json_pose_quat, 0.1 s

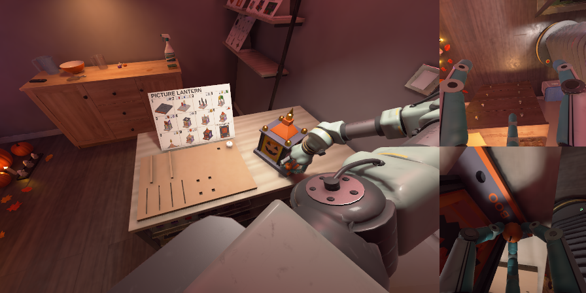R 221 -592 46, 24 -1 -97, -46 88 -12, 31, tips 0 -24 147, 21 12 147, -19 11 146. L 308 502 277, 0 0 -100, 0 -100 0, 142, tips 0 82 147, 71 -41 147, -71 -41 147. Base. Head -40 46. Camera 84 -52 643, 53 -45 -72, -65 -76 0
{"right": {"position": [0.221, -0.592, 0.046], "rotation": [0.118, -0.241, 0.963, -0.034], "gripper": 0.031, "thumb": [0.000, -0.024, 0.147], "index": [0.021, 0.012, 0.147], "middle": [-0.019, 0.011, 0.146]}, "left": {"position": [0.308, 0.502, 0.277], "rotation": [0.000, 1.000, 0.000, -0.001], "gripper": 0.142, "thumb": [0.000, 0.082, 0.147], "index": [0.071, -0.041, 0.147], "middle": [-0.071, -0.041, 0.147]}, "base": [0.000, 0.000, 0.000], "head": [-0.701, 0.800]}

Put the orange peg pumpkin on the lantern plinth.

{"right": {"position": [0.222, -0.592, 0.046], "rotation": [0.117, -0.245, 0.962, -0.033], "gripper": 0.017, "thumb": [0.000, -0.023, 0.145], "index": [0.018, 0.010, 0.146], "middle": [-0.017, 0.010, 0.145]}}
